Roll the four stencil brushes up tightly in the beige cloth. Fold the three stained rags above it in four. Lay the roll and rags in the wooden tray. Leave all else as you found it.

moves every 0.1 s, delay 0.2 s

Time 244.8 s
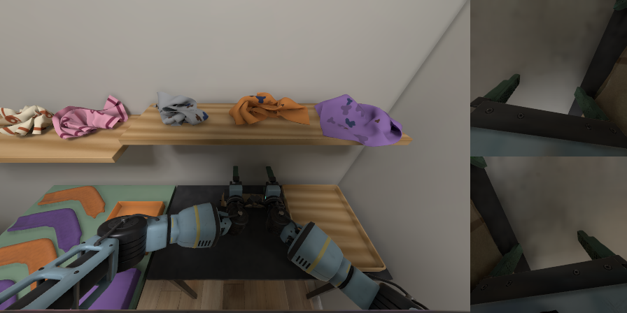C542 R535635365500514599500401514109e586619253 L503635365501514599500599486109e435598286 E500542

R500498500 L500498499500500500500
R500494500 L500495499
R500490499 L500490498
R500488496500501500500 L501487496
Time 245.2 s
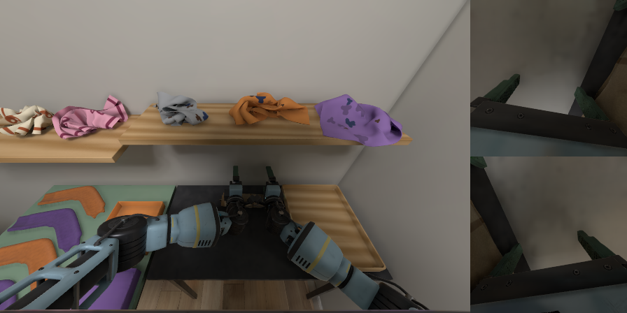C542 R535634365500514599500401514109e587619253 L503635365501515599500599485110e434598286 E500542

R500491490 L501490490
R500494485 L500494485
R500497481 L500498480
R500500479 L500500479
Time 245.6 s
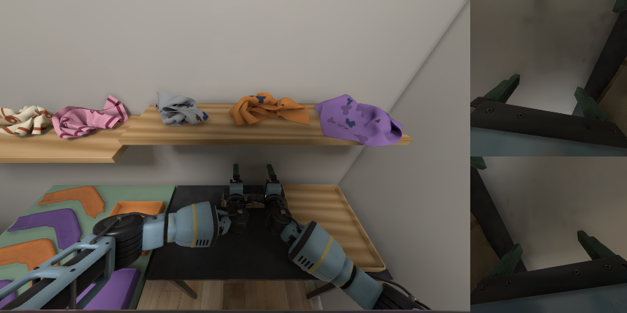C542 R535630362501515599500401515109e589619251 L503630362501515599500599485110e431598285 E500542

R500504482 L500504482e497504497
R500506487 L500506487
R500506493 L500506492
R500506496 L500506496
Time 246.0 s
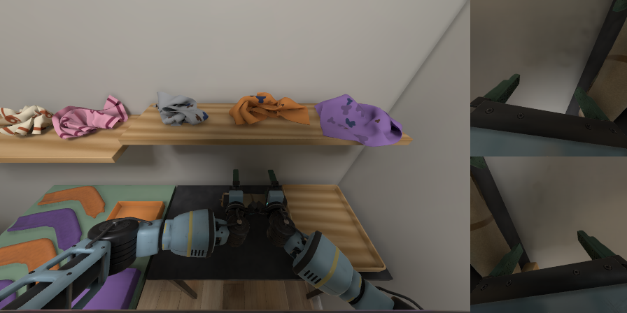C542 R535630354501514599500401514109e591620246 L503630354501514599499599486110e430599284 E500542

hold
R499502500
hold
hold
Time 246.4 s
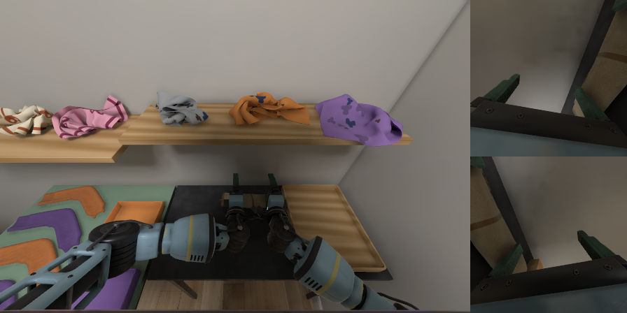C542 R535632352501514599500401514109e591621244 L503632352501514599500599486110e430601283 E500542

hold
L500501500
R500501500 L500502500
L500503500
R500502499
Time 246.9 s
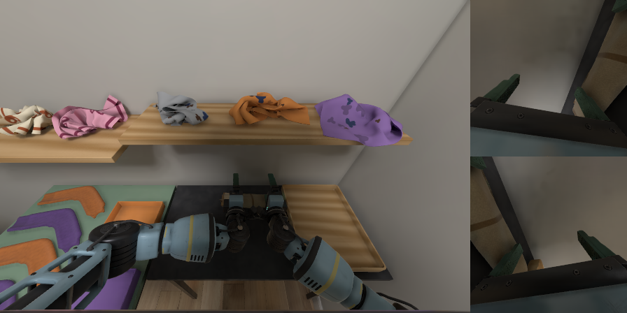C542 R535632352501514599500401514109e591621244 L503633352501514599500599486110e430601283 E500542

L500502500
R500502500 L500502500
R500501503 L500502502
R500501505 L500503505
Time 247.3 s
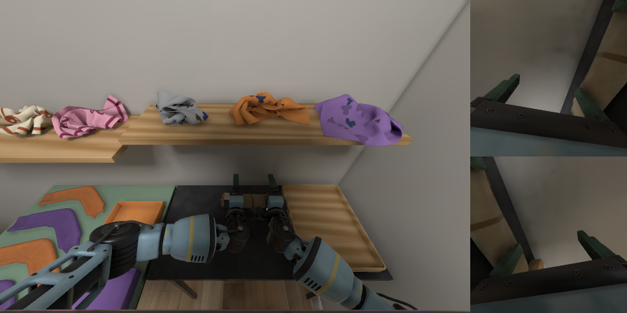C542 R535633352501514599500401514109e590621244 L503633352501514599500599486110e430601283 E500542

R500501506 L500503506
R501502506 L500503505
R501501506 L500503505
R500502506 L500502506
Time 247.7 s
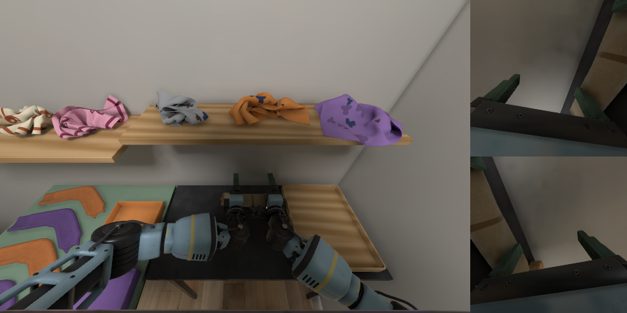C542 R535634354501514599500401514109e590621245 L503634354501514599500599486109e431601283 E500542

R500502506 L499502506
R500502506 L499502506
R500502506 L500502506
R500502506 L500502506
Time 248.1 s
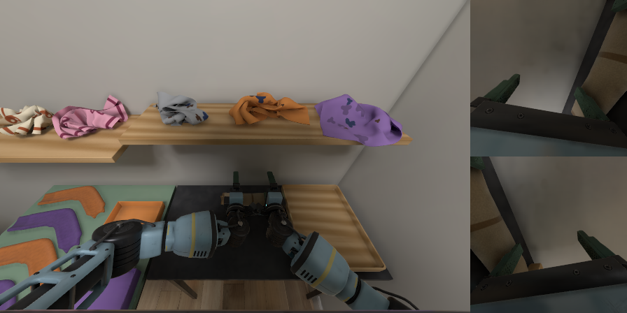C542 R535634357501514599500401514109e589621247 L503634357501514599500599486109e432601284 E500542

R500501505 L500501506
R500501505 L500502506
R500501506 L499502506500500500500
R500501506 L499501506
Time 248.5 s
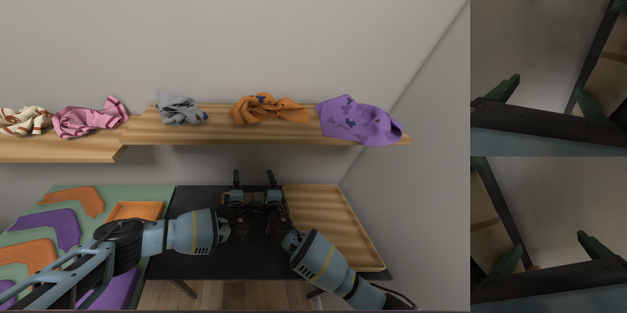C542 R535634359501514599500401514109e588620249 L503634359501514599500599486109e433600284 E500542

R500501506 L499502506
R500501506 L500502506
R500501506 L500502506
R500501506 L499502506
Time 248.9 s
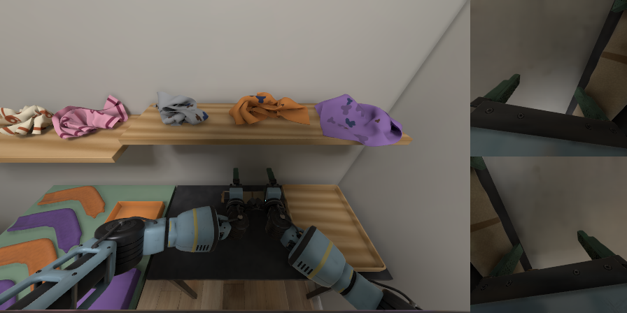C542 R535634362501514599500401514109e587620250 L503634362501514599500599486109e433600285 E500542

R500501506 L499503506
R500501506 L499503506
hold
hold
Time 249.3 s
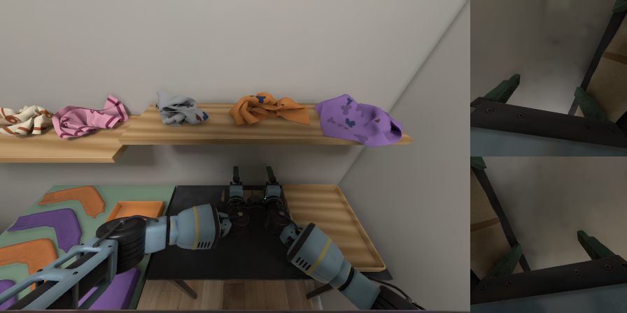C542 R535634364501514599500401514109e586620252 L503634364501514599500599486109e434599285 E500542

hold
R500497500500500500496 L499499500500500500496
R500494499 L497496499499500500500
R500489498 L495491498499500501496
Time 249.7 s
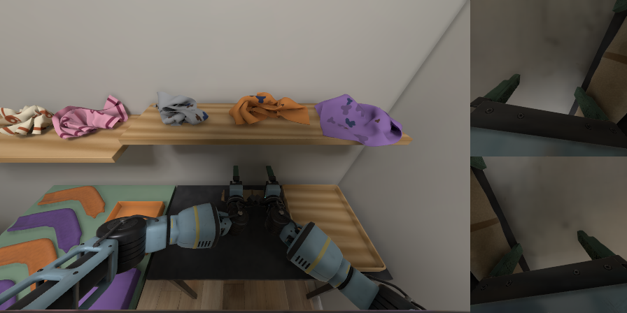C542 R535634364501514599500401514109e586619252 L503634365501514599500599486109e434599285 E500542

R500487497499500500500 L494486497499499501496
R499490494495500501500 L488489495497499500500
R498495492491500501500 L483494493495500500496
R496499490487500500500 L476499491493500500500
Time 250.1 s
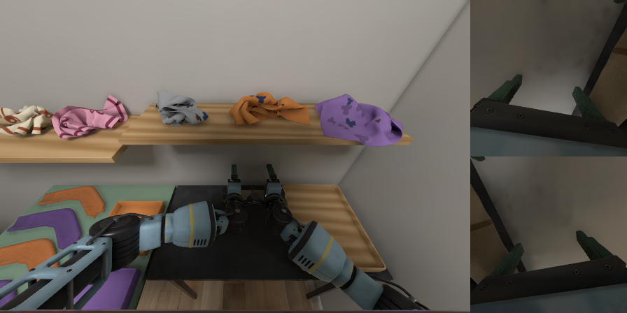C542 R535629363501516599500401516105e587619252 L501630363500516599500599484101e431598286 E500542

R495502489484500500500 L473501489491500500496e469492498
R494503488483500500500 L472502489491500500500e469491498
R495503487483500500500 L472501490492500500496e470492496
R495504486483500500500 L471502489491500500500e470493494
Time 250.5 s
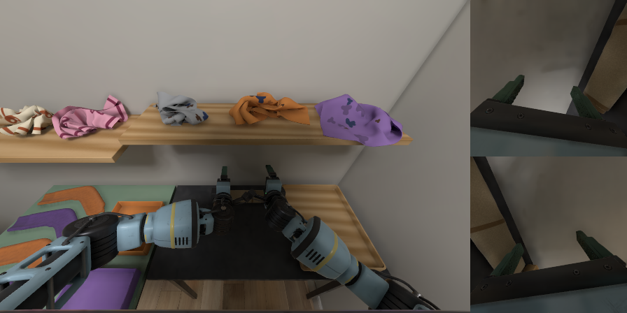C542 R533629359501536593501407536105e590617254 L490629359500527596499596473093e419596285 E500542

R495503487484500500500 L472501489491500500496e471491493
R494503487484500500500 L472502489491500500500e472490492
R495503488483500500500 L473502490492500500496e474490492
R494505490483500501500 L476502491492499500500
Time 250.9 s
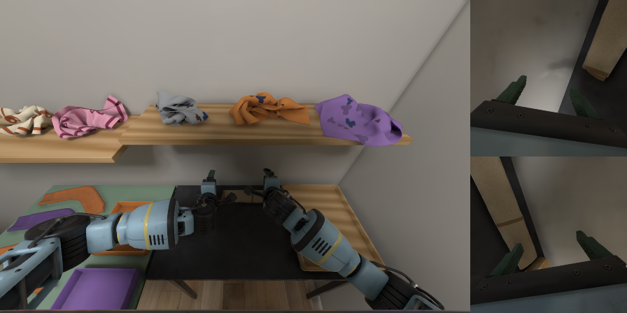C542 R531631352501558581501419558105e589615258 L478630354501540592499592460085e406592283 E500542

R493507493483500500500 L480503493491499500496
R493507496483500500500 L484504495491500500500
R492508498484500500500 L487505497492500500496
R492509499484500500500 L488505497492500500500
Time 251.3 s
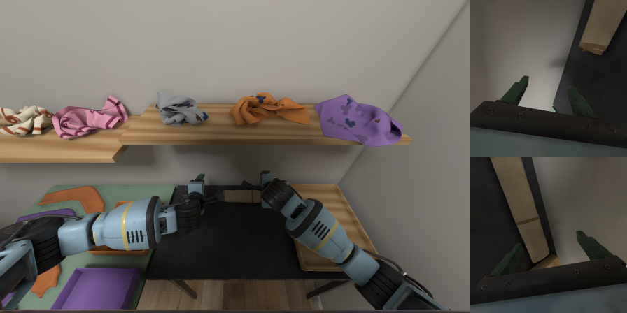C542 R528633349500577564501436577105e585613264 L468631351500551586499586449077e396588280 E500542

R492509499483501500500 L489504497492500500496
R492508498483501501500 L488503497492500500500
R491508498483500501500 L488504496492500499496
R491508499484500500500 L488504496492500500500
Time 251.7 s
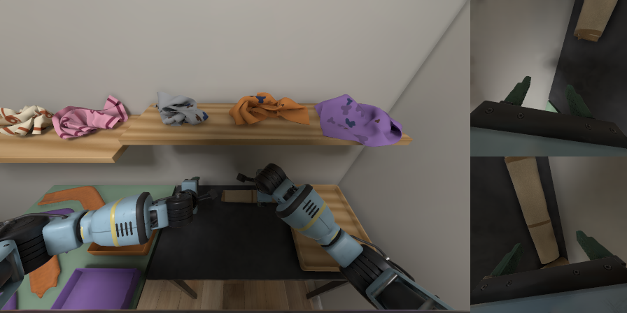C542 R525637348500590543501457590105e578610271 L463633350500561579499579439069e392585279 E500542

R491508499484500500500 L490504496492500500496
R492511501485500500500 L491505497492499500500
R492513504486500500500 L493505498491499500496
R493511505490500500500 L495504498493500500500
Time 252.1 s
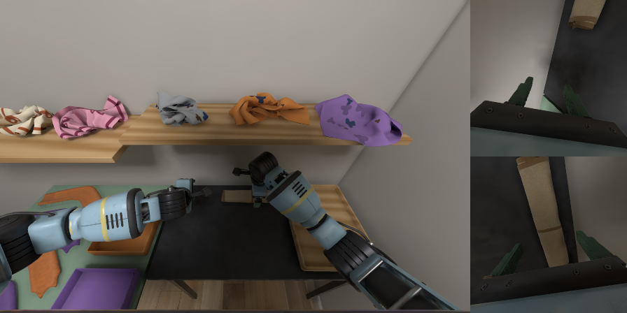C542 R521641348500599517501483599105e568604279 L457635348500571570499570429061e388582278 E500542

R495508504493500501500 L497503499495500500496
R497504502 L499502499497500500500
L500500500499500500496
R500500500
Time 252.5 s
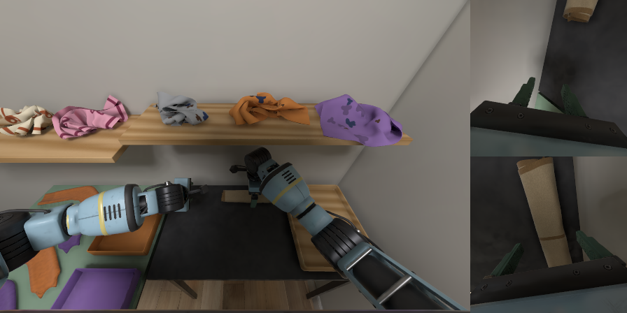C542 R519645349500600505501495600105e562601283 L456636347500576564499564424053e387580278 E500542

L500500500500500500496
L500500500e499496502
L500500500500500500495
R501502500
